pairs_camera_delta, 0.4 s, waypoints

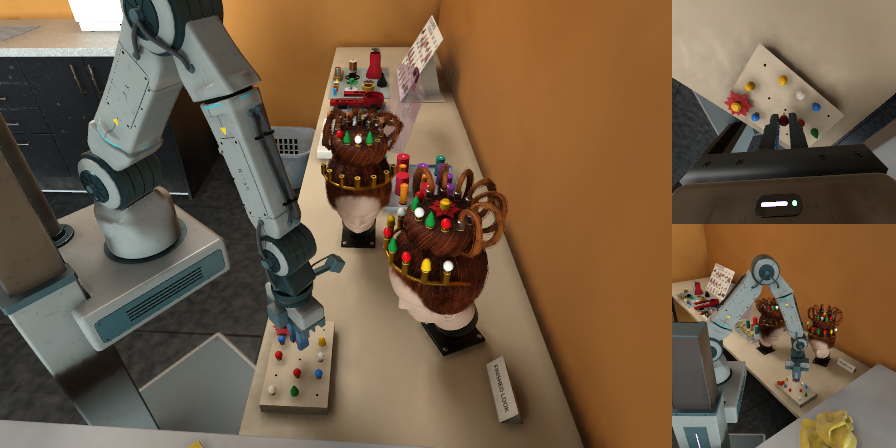R -68 212 793, 3 79 61, 64 46 -62, 13. Base. Camera 674, -2 -79 -61

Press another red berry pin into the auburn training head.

position x=+29 y=-138 z=-19 rotation rx=-0.5 ry=-2.4 rz=-2.1 grip=-13 | base forward=+0 left=+0 turn_left=+0.0
